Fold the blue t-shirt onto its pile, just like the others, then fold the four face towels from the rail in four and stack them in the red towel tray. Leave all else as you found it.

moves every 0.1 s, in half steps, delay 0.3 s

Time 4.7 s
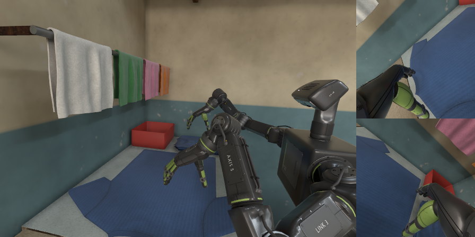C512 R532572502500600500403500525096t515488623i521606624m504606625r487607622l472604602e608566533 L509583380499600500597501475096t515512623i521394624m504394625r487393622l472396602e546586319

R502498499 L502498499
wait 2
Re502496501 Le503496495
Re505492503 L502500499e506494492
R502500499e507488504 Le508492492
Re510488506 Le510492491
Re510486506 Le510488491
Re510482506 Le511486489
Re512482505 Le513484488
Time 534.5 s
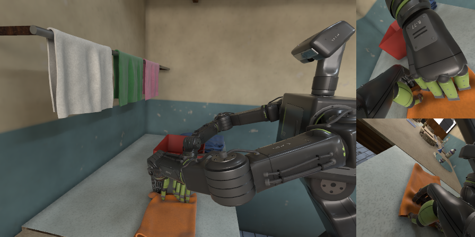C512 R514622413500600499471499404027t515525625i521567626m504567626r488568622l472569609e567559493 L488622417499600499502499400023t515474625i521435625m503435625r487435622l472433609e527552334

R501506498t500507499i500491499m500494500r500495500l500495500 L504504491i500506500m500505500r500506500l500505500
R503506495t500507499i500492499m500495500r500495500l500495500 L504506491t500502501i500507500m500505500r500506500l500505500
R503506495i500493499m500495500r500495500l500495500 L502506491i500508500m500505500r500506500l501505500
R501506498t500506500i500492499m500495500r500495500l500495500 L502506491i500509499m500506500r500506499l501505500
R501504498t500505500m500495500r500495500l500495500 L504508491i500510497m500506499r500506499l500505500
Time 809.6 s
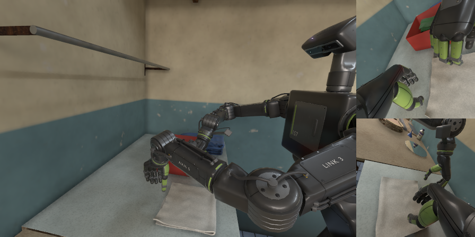C512 R525597415505600496430500429037t515521624i521573625m504573625r488574622l472575609e574546502 L487599401504600500533498406042t515481624i521425626m504424626r488424622l472423609e545557326

R524518467501470504500 L515516519501526504500
R523526469503470503500 L513522519501522502500
R519536472503472503500 L512528515500520500500
R516540473501476502500 L512532513500518500500
R513534478501480502500e489510482 L509526510501512502500
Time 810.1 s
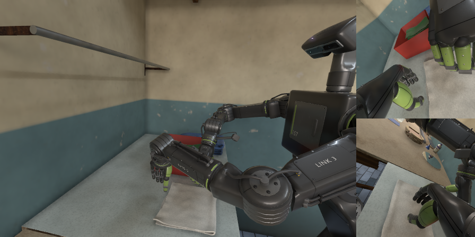C512 R531601407502600499453500412037t515521624i521573625m504573625r488574622l472575609e571549498 L491603406500600500508500400042t515481624i521425626m504424626r488424622l472423609e544559332

R510526485501486502500 L508518506501508502500
R506512492 L505510503500506500500
L504502501
hold
hold
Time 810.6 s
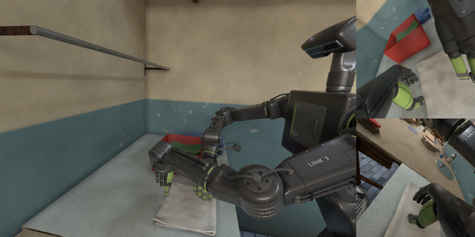C512 R534610401501600500471500404037t515521624i521573625m504573625r488574622l472575609e569552493 L493611409500600500495500400042t515481624i521425626m504424626r488424622l472423609e545561337

hold
hold
L501498498
hold
L501498498
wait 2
R503502497 L502502499
R503508497501498502500 L502506499
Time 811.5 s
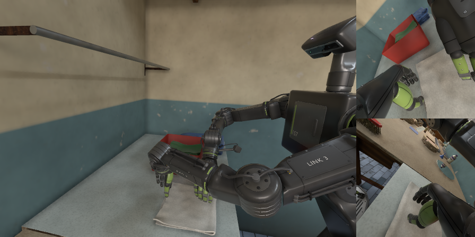C512 R534611401501600500470500405037t515521624i521573625m504573625r488574622l472575609e569552494 L492611409500600500494500400042t515481624i521425626m504424626r488424622l472423609e545561337

R503514497 L504512501
R503518495 L504516501500498500500
R503520495 L502518501
R503518495 L502518501
R503514497 L502514501
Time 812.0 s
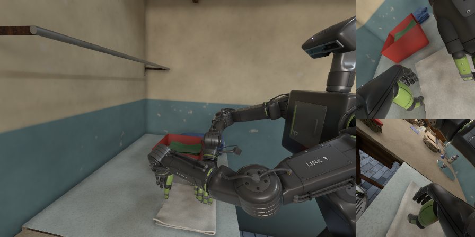C512 R534614400500600500471500404037t515521624i521573625m504573625r488574622l472575609e569553493 L492615410500600500495500400042t515481624i521425626m504424626r488424622l472423609e546562338

R503510497 L502508501
L502504499
hold
R502498499
L504496499
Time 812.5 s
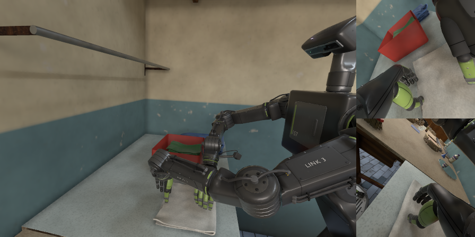C512 R534617400500600500471500404037t515521624i521573625m504573625r488574622l472575609e569556492 L492618410500600500495500400042t515481624i521425626m504424626r488424622l472423609e546563340

hold
hold
R502502499 L501502498
R502504499 L501504498
R501504498 L504504499
R501504498 L504504499
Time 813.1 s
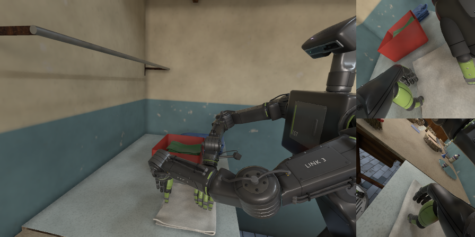C512 R534618400500600500471500404037t515521624i521573625m504573625r488574622l472575609e569556492 L492618410500600500495500400042t515481624i521425626m504424626r488424622l472423609e546564339

R502504499 L502506499
R502504499 L502506499
R502504499 L504504499
R502504499 L504504499
R502504499 L502504499
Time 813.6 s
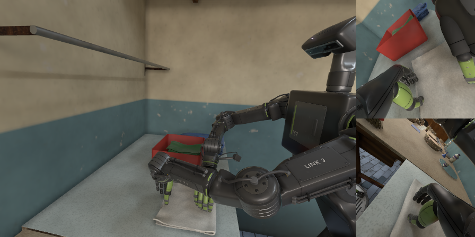C512 R534619400500600500471500404037t515521624i521573625m504573625r488574622l472575609e569557491 L492620410500600500495500400042t515481624i521425626m504424626r488424622l472423609e547564340

R502504499 L502506499
hold
hold
hold
R501500498
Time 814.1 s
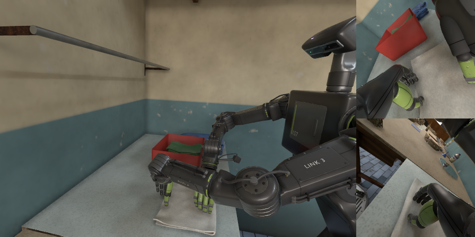C512 R534621400500600500471500404037t515521624i521573625m504573625r488574622l472575609e569557491 L492622410500600500495500400042t515482624i521425625m504424626r488424622l472423609e547565341

R501502498 L504504499i500499500
R502502499
R502502499 L503506497
R502504499
Rm499500501
Ri501500501
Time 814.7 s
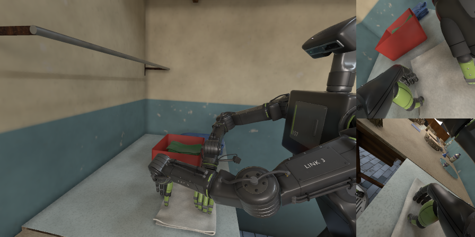C512 R534621400500600500471500404037t515521625i521573625m504573625r488574622l472575609e569558491 L492622410500600500495500400043t515482624i521425625m504424626r488424622l472423609e547565341

Lt500499501i500498500
Rm500501501
hold
Ri500501500 Lt500499500
Rt500506500i500493500m500494500r500495500l500494500 Lt500493500i500504501m500505500r500505500l500506500
R502504499 Li500504500
Ri500492500m500494500r500495500l500494500 Lt500493499i500505500m500506500r500505500l500506500
Rt500506499i500492499m500494499r500495500l500495500 Lt500492499i500506500m500506500r500505500l501505500
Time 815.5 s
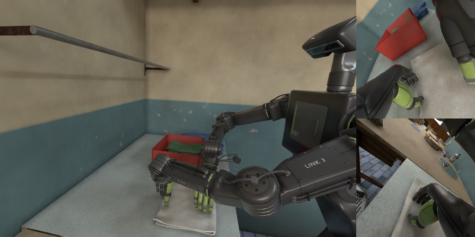C512 R534621400500600500471500404035t515521625i521571626m504571626r488572622l472574609e569558491 L492622410500600500495500400041t515481625i521425625m504425626r488425622l472424609e547565341

Ri500492499m500494499r500495500l500495500 Lt500492499m500506500r500505500l501505500
R503506503t500505500i500492500m500494500r500495500l500495500 Lt500494500i500506500m500506500r500505500l500505500
Rt500504500i500494500m500495500r500495500l500495500 Lt500494500i500508500m500506500r500505500l500505500
Rt500505500i500492499m500495500r500495500l500495500 Lt500494499i500508499m500506499r500505500l500505500
Rt500507500i500490499m500494500r500495500l500495500 Lt500492499i500509499m500506499r500505500l500505500
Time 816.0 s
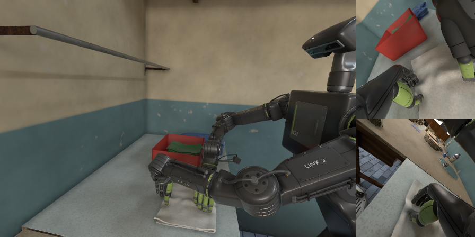C512 R534621400499600500471499404020t515527624i521561626m504563625r488564622l472565609e569558491 L492621410500600500495500400028t515475625i521430626m504435626r488434622l473433609e547565341

Rt500503500i500496499m500494500r500495500l501495500 Li500509499m500505500r500505500l500505500
Rt500502499m500493499r500495500l501495500 Lt500499499m500504500r500505500l500505500
R505506503m500492499r500495500l500495500 Li500508499m500505500r500505500l500505500
Rm500492499r500495500l500495500 Li500508499m500505500r500505500l500505500
Rt501511498i500493498m500496498r500494500l500496500 Li500502499m500505500r500506500l500505500
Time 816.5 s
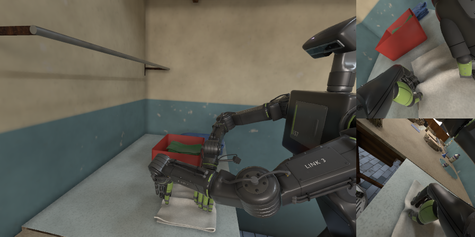C512 R534621399499600499471499404015t515527625i521558627m504557627r488556622l473557609e569558491 L492621410500600500495500400016t516471625i521438626m504444625r488442622l472441609e547565341

Rt503525493i499486495m501494496l500497500 Lt499499500m500505500r500506500l500505500
Rt504536485i498480491m501491494 Lm500505500r500506500l500505500
Rt505534484i498481491m501491495r500498499l500498500 Lt500492499i499507499m500501499r500502500l501502500
R504504499m500490495 Lt502478494i499514496m501504497r500501499
Ri496483492r500498500 Lt503465486i499521492m501507495r500501499
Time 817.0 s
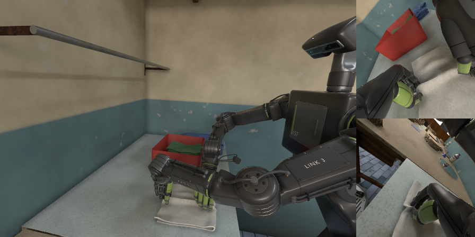C512 R534622400499600500471500404001t515536623i522551625m504553625r488549622l472551609e570558491 L492622410500600500495500400013t515473624i521440625m504451626r488451622l472449609e547565341

Rt504532484i496481492m501489495 L501508496t503466485i499521491m501509495l500501500
R502504499i497480491 Lm500510495
Rt505533484m502489495 Lt503469485m500511495
Rt505534483i497480490m501488494 Lt504468485i501519492
Li502520491m503511495
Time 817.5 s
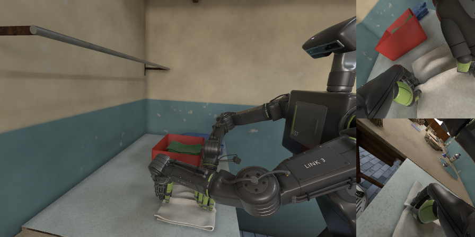C512 R534622400499600500471500404000t515536623i522550625m504552625r487548622l472549609e569558491 L493622410500600500495500400001t515465623i518447625m504451625r488453621l473451609e547565341

R504500499 L501502496t505467485i501521491
R504494499 L503496497
R504486499 L503488497t503467484m501512494
R504476499 L503478497t503466483i497522490
R504468499 L503468497
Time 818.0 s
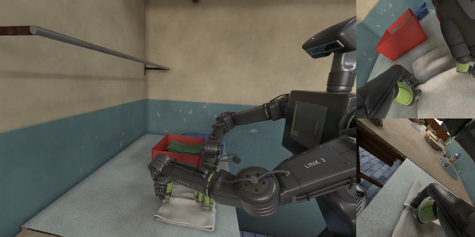C512 R534621400500600500471500404000t515536623i521551625m509551625r487547622l472549609e569557491 L492621410500600500495500400000t517464623i522447626m505452626r488453621l473451609e547565341

R504466499 L502462499i497523490m502510494
R503466497 L502464499t503465483
R501470498 L502470499
R502476499 L501476498i498523489
R502482499 L502480499
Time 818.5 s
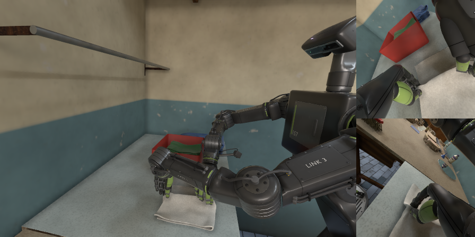C512 R534614400500600500471500404000t515536623i521551625m508551625r487547622l472549609e569554492 L493614410500600500495500400000t517464624i521447626m503454625r488453621l473451609e546562338

R504488499 L502488499i498524489
hold
hold
R501490498 L503488497
R501480498 L504478499501500502500
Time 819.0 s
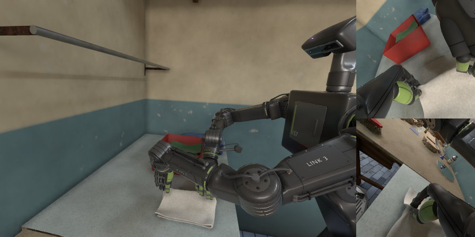C512 R534610400500600500471500404000t515536623i521551625m508551625r487547622l472549609e568552493 L492610410500600500495500400000t516464624i521447626m502454625r488453621l473451609e545561338

R502466499499500498500 L504466499501500504500
R502458501 L503456497499500504500
R502450499499500496500 L503448497499500504500
R502446499 L506446498501500504500
R502446499499500496500e493468504 L505444497501502504500
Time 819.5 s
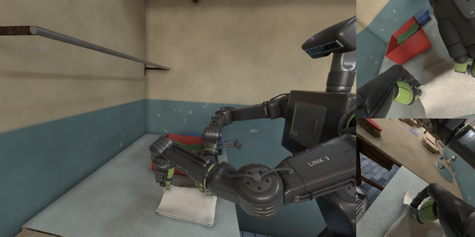C512 R534604400501600500471500404000t515536623i521551625m508551625r487547622l472549609e568550494 L493604410498600500495500400000t516464624i521447626m502454625r488453621l473451609e544559335

R502446501 L505444497499502504500
R502444501499500496500 L505444497499500504500e490470492
R502444499 L505444497
R502444499497500497500 L505442497499498504500
R502444501495498497500 L506444498495498505500
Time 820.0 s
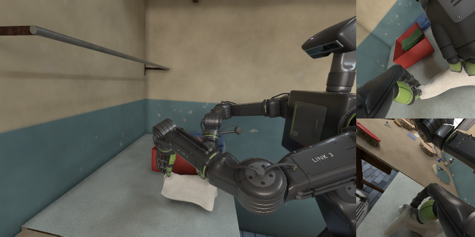C512 R534589400504600499471500404000t515536623i521551625m508551625r487547622l472549609e566542495 L493589409494600500495500400000t516464624i521447626m502454625r488453621l473451609e542554332

R502444501493496498500 L505444497493496506500t504464482
R502444501493494498500 L507444496493494506500
R504446501493494498500 L507446494493494506500
R504444501493496498500 L504444493493496506500
R504444501493496498500 L506444490493496506500
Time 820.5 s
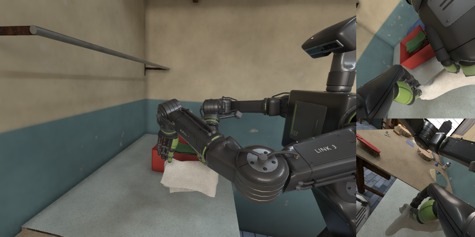C512 R535574401507600494474496404000t515536623i521551625m508551625r487547622l472549609e566536496 L494574409489599496498496400000t516464624i521447626m502454625r488453621l473451609e540546330

R506446500493494498500 L506444490495496505500
R506444500493494498500 L506444490495496505500
R504444501493496498500e498478499 L506444490493494506500
R504450501495496497500 L506450492493494506500e497466503
R506456500496496499500 L506456492495496505500e498464499
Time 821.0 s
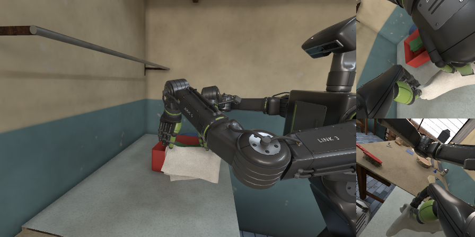C512 R536560401509599488478490403000t516536623i521551625m508551625r487547622l472549609e566532496 L495559406484598490502490400000t516464624i521447626m502454625r488453621l473451609e539538330

R506464500496496499500 L504464493497498505500e498472501
R504474501 L502474493497498503500
R502484499
L502494499
hold
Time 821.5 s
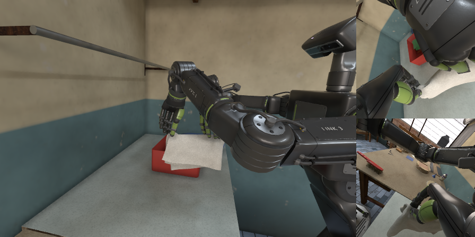C512 R536549401511598484481487403000t516536623i521551625m508551625r487547622l472549609e566528496 L495549404480597485507486401000t516464624i521447626m502454625r488453621l473451609e538530329

L504498499
hold
hold
hold
R503500497
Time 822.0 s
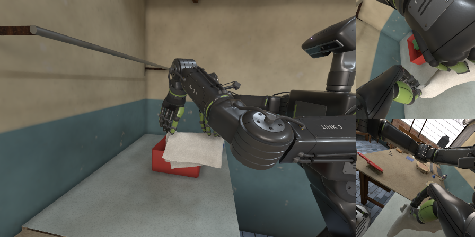C512 R536549401511598484481487403000t516536623i521551625m508551625r487547622l472549609e566528496 L495548404480597485507486401000t516464624i521447626m502454625r488453621l473451609e538529330

hold
hold
hold
hold
hold
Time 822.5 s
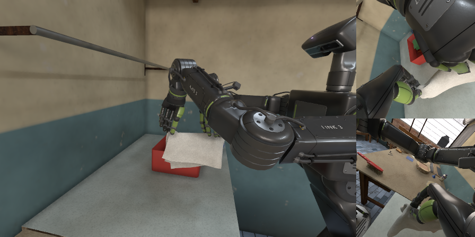C512 R536549401511598484481487403000t516536623i521551625m508551625r487547622l472549609e566528496 L495548404480597485507486401000t516464624i521447626m502454625r488453621l473451609e538530330

hold
R502498499
hold
hold
hold
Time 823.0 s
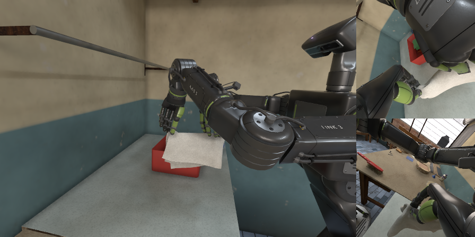C512 R536549401511598484481487403000t516536623i521551625m508551625r487547622l472549609e566528496 L495548404480597485507486401000t516464624i521447626m502454625r488453621l473451609e538530330

hold
hold
hold
hold
hold
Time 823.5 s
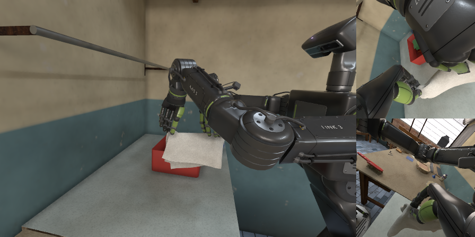C512 R536549401511598484481487403000t516536623i521551625m508551625r487547622l472549609e566528496 L495548404480597485507486401000t516464624i521447626m502454625r488453621l473451609e538530330

hold
B500499499
B503492496
R504498499498500501500 B509481490
B515470483
B519460476
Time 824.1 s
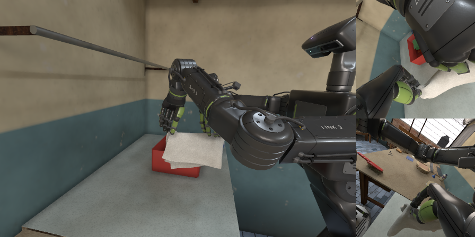C512 R536549402511598485481487403000t516536623i521551625m508551625r487547622l472549609e566528498 L495548405480597485506487401000t516464624i521447626m502454625r488453621l473451609e538530331

R498500515 B522452472
B524447469
B525444468
B525443468
B525446469
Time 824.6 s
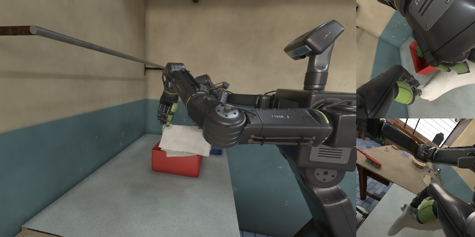C512 R529549436509598483472486405000t515536623i521551625m508551625r487547622l472549609e569528528 L489549443479597487497486401000t516464624i521447626m502454625r488453621l473451609e525529365

B523451471
B519458475
B515467481
B511477487
R503496487502500499500 B505489494
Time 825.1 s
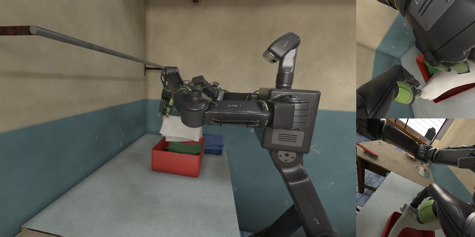C512 R526549477507598481462485409000t515536623i521551625m509551625r487547622l472549609e576528563 L487549489478597489486486402000t517464624i521447626m502454625r488453621l473451609e514530405

hold
hold
hold
hold
hold
